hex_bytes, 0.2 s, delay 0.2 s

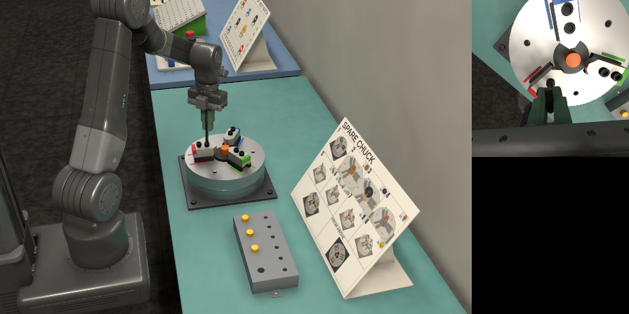R -89 848 1339, -3 100 -5, 90 0 -44, 8. Base. Camera 1051, 0 59 81, 100 0 0

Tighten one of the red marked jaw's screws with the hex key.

7DE8287F080A85BD25FFF800800800
